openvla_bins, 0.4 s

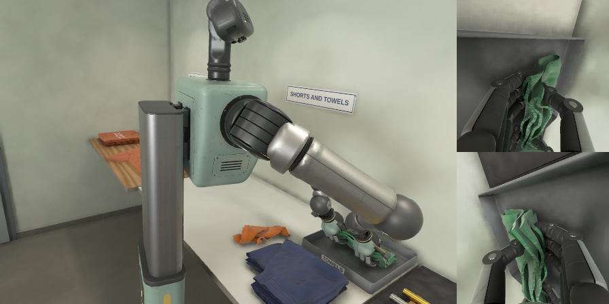R 544 391 1113, 49 67 56, -72 68 -17, 9, tips 0 -12 143, 23 11 145, 0 14 147, -23 12 145. L 468 350 1224, 53 67 52, 67 -71 22, 9, tips 0 16 145, 23 -4 146, 0 -11 148, -23 -3 147. Base. Camera 722, 5 -95 -30

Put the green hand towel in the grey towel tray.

124 133 127 125 127 131 0 128 128 128 128 128 128 128 128 128 128 128 128 124 133 127 126 127 131 0 128 128 128 128 128 128 128 128 128 128 128 128 128 128 128
